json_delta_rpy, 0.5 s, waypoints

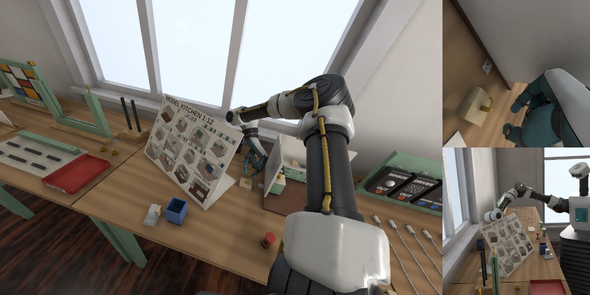R 319 -479 78, -15 67 -73, -94 -32 -9, 8, tips 15 31 124, 15 63 125, 6 44 74, -10 40 66, -21 39 59. Base. Head -45 30. Camera 146 -69 503, 51 -61 -61, -70 -71 13

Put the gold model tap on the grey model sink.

{"arm": {"position": {"x": 0.3, "y": 0.1, "z": -45.1}, "rotation": {"roll": 0.1, "pitch": 0.0, "yaw": -0.5}, "thumb": {"thumb_x": 0.1, "thumb_y": -0.2, "thumb_z": 0.0}, "index": {"index_x": -0.7, "index_y": 0.4, "index_z": 0.1}, "middle": {"middle_x": -0.1, "middle_y": -0.1, "middle_z": -0.2}, "ring": {"ring_x": -0.1, "ring_y": -0.1, "ring_z": 0.0}, "little": {"little_x": -0.4, "little_y": -0.1, "little_z": -0.1}}, "base": {"forward": -0.1, "left": 0.0, "turn_left": 0.0}}
